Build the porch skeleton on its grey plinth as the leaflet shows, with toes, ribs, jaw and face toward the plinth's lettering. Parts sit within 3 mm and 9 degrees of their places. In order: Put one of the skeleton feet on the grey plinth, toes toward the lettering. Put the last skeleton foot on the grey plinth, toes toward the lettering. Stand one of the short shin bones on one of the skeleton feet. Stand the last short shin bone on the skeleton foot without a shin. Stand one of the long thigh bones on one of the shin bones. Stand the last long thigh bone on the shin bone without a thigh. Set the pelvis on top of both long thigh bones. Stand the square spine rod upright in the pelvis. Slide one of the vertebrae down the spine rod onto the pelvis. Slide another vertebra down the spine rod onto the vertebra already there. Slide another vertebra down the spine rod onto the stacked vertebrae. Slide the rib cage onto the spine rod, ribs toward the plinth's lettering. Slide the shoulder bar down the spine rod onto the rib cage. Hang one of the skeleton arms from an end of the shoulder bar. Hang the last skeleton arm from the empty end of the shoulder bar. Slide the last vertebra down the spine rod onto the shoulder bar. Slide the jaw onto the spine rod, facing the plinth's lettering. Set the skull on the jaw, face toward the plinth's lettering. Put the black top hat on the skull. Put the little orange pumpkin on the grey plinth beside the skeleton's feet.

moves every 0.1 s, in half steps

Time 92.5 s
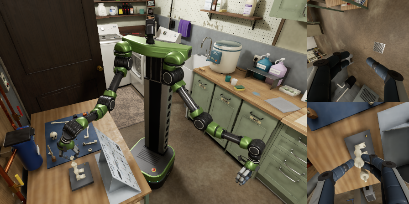C534 R377724426504600500596496526015t500484644i512516646m488517646e417680513 L634741400454578457573560532040t500529646i512472647m488472647e586692481

R500510504
hold
hold
Rt500513495i500487495m500486494
Rt500505499i500495499m500495499
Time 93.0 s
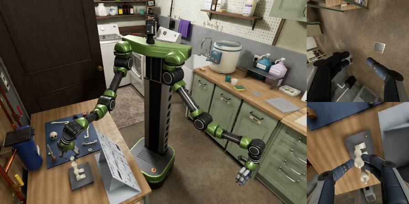C534 R377725426504600500596496526016t500484644i512516646m488517646e417681513 L634741401454578457573561532040t500529646i512472647m488472647e586692481

Rt500499500i500501500m500501500
Rt500498500i500502500m500502500
Rt500497500i500503500m500503500
Rt500496500i500504500m500504500
